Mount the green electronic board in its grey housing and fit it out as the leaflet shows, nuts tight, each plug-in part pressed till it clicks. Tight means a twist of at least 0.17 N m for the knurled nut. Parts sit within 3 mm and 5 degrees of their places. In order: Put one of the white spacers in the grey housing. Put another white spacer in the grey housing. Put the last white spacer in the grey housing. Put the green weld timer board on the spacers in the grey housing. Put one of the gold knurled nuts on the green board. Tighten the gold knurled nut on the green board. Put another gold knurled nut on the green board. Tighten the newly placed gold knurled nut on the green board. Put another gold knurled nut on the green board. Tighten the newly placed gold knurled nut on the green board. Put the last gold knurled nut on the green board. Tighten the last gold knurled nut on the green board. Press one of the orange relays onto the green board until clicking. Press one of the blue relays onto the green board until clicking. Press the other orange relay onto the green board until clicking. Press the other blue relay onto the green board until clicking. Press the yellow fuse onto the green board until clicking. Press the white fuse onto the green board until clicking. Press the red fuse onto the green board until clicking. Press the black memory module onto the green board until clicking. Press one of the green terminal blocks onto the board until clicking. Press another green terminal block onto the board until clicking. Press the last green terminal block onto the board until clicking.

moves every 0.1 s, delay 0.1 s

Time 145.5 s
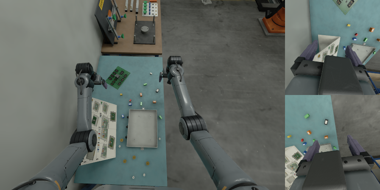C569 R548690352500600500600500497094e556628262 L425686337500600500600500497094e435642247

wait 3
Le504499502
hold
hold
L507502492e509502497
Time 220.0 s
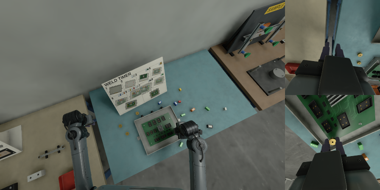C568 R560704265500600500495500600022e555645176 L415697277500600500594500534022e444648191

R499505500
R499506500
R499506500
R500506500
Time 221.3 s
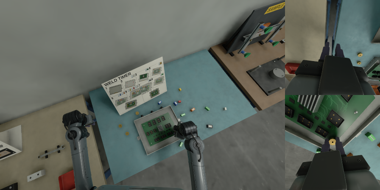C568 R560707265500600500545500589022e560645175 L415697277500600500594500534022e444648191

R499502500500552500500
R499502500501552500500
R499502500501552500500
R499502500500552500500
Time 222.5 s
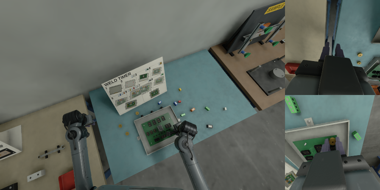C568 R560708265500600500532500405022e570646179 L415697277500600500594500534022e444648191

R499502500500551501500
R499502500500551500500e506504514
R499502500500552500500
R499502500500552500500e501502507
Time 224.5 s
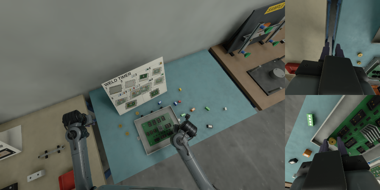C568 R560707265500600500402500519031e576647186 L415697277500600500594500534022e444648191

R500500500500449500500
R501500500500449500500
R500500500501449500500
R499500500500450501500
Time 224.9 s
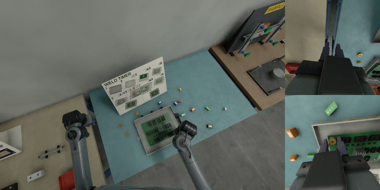C568 R560707265500600499417500445031e573647182 L415697277500600500594500534022e444648191

R500500500500450500500
R500500500500449500500
R500500500500449500500
R500500500500449501500
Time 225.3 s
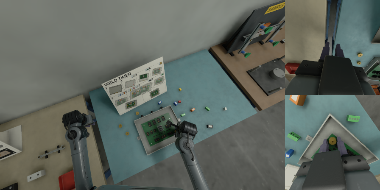C568 R560707265500600500480500402031e569646178 L415697277500600500594500534022e444648191

R500500500500449501500
R500500500500450500500
R500500500500450500500
R500500500500449500500
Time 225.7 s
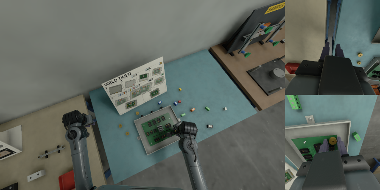C568 R559707265500600500555500417031e565645175 L415697277500600500594500534022e444648191

R500500500500449500500
R500500500500450500500
R500500500500449500500
R500500500500449500500
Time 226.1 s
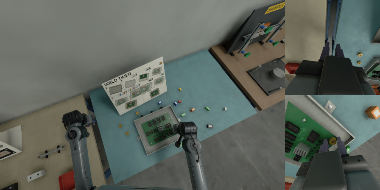C568 R560707265500600500596500470031e562645175 L415697277500600500594500534022e444648191

R500500500500450500500
R500500500500450501500e485502506
R500500500500449500500
R500500500500449500500
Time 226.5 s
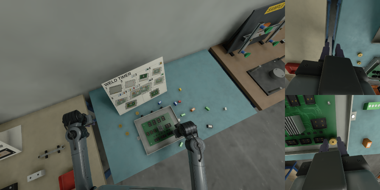C568 R560707265500600500584500555031e557645176 L415697277500600500594500534022e444648191

R501501500500453500500
R500501500500471500500
R500500500
hold
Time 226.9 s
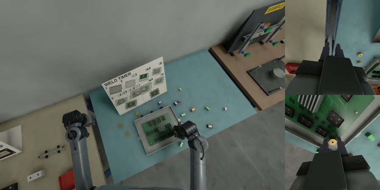C568 R560707265500600500534500594031e555646178 L415697277500600500594500534022e444648191

hold
hold
R500500500500500500482
hold
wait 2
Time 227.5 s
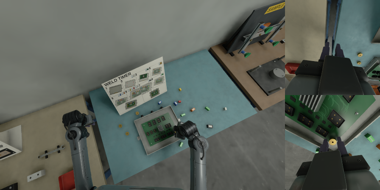C568 R560707265500600500533500594026e555646178 L415697277500600500594500534022e444648191

hold
hold
R500499500500504500500
R500500500500522500500
R500500500500541500500
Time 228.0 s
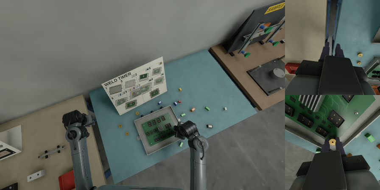C568 R560707265500600500534500594022e555646178 L415697277500600500594500534022e444649191

R500500500500549500500
R500500500500551500500
R500500500500551500500
R500500500500551500500
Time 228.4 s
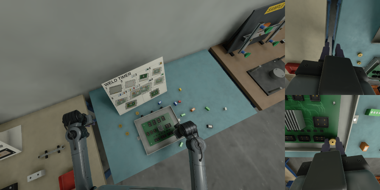C568 R560707265500600500587500549022e558645176 L415697277500600500594500534022e444648191

R500500500500551500500
R500500500500550500500
R500500500500550500500
R500500500500551500500
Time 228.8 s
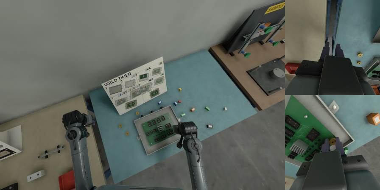C568 R560707265500600500596500473022e562645175 L415697277500600500594500534022e444648191

R499500500500551500500
R499500500500551500500
R499500500500551500500
R499500500500551500500
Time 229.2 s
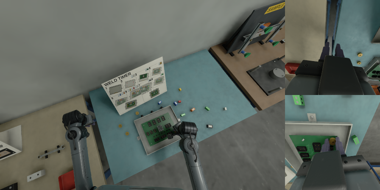C568 R560707265500600500549500413022e565645175 L415697277500600500594500534022e444648191

R499500500500550500500
R499500500500550500500
R499500500501551500500e505501504
R499500500500551500500
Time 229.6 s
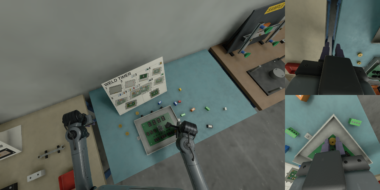C568 R560707265500600500473500404022e569646178 L415697277500600500594500534022e444648191

R499500501500551500500
R499500501500550500500
R499500501500550500500
R499500501500551500500
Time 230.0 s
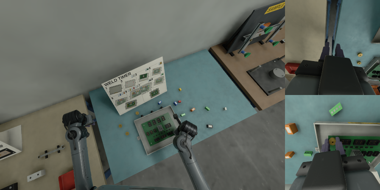C568 R560707265500600500413500451022e572647181 L415697277500600500594500534022e444648191

R499500501500551500500
R500500501500547500514
R500500501500529500509
hold
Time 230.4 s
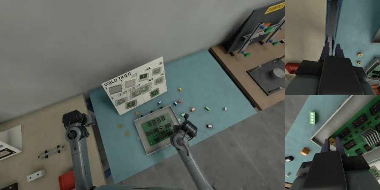C568 R560707265500600500401500517022e576647186 L415697277500600500594500534022e444648191

R500500501500501500500
hold
hold
hold
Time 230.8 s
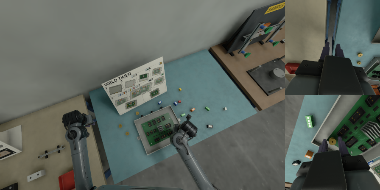C568 R560707265500600500406500533036e576647187 L415697277500600500594500534022e444648191

hold
R500499500500496500500
R500499500500478500500
R500499500500459500500
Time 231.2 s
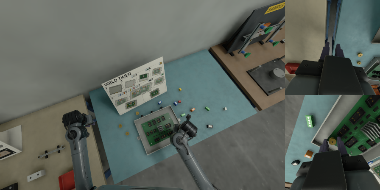C568 R560707265500600500405500531031e576647187 L415697277500600500594500534022e444648191

R500499499500451500500
R500499500501449500500
R500500500501449500500
R500500500500449500500
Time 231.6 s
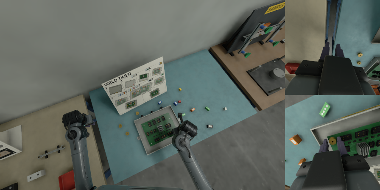C568 R560707265500600500407500462031e574647183 L415697277500600500594500534022e444648191

R500500500500449500500
R500499500500449500500
R500500500500450500500
R500500500500450500500
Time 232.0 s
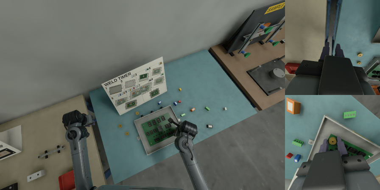C568 R560707265500600500461500408031e570646178 L415697277500600500594500534022e444648191

R500500500500449500500
R500500500500449500500
R500500500500449501500
R500500500500449501500
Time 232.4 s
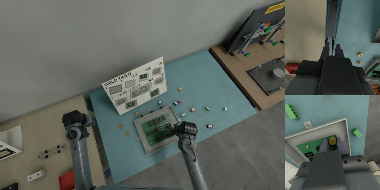C568 R560707265501600500538500407031e567645176 L415697277500600500594500534022e444648191

R500500500500450500500
R500500500500450500500
R500500500500449500500
R499500500500449500500
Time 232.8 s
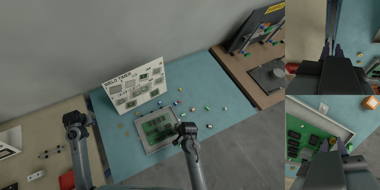C568 R560707265500600500592500461031e562645175 L415697277500600500594500534022e444648191

R500500500500449500500
R501500500500449500500e488501504
R500500500500450500500
R500500500500450500500
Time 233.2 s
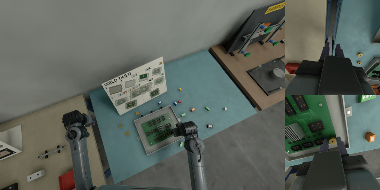C568 R560707265500600500592500538031e558645175 L415697277500600500594500534022e444648191

R500500500500449500500
R500500500500449500500
R500500500500450500500
R500500500500450500500
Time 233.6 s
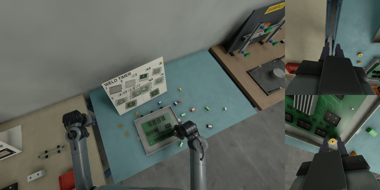C568 R560707265500600500539500592031e554646178 L415697277500600500594500534022e444648191

R500500500500449500500
R500501501500452500500
R500501500499471500500
R500500500
